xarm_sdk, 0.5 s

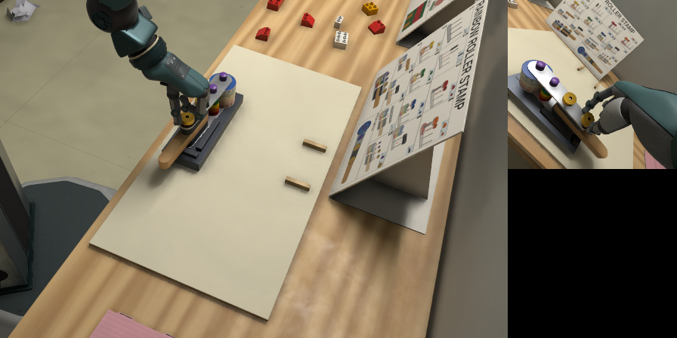R 383 -162 107, 0 0 -100, 87 -49 0, 2, tips 1 35 125, 28 59 125, 7 45 70. Base. Camera 289 -805 763, 22 59 -78, 97 -24 10
arm.set_servo_cartesian([383.2, -162.4, 107.4, -179.8, -0.1, 60.8])
arm.set_gripper_position(18)
arm.move_thumb(0.9, 34.6, 124.7)
arm.move_index(27.9, 58.5, 125.3)
arm.move_middle(6.9, 44.7, 69.8)
base.move(0.0, 0.0, 0.0)

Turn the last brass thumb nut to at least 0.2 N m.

arm.set_servo_cartesian([383.3, -162.4, 107.5, -179.8, -0.1, 60.8])
arm.set_gripper_position(0)
arm.move_thumb(15.1, 41.5, 122.1)
arm.move_index(20.2, 52.0, 121.6)
arm.move_middle(6.9, 44.6, 69.8)
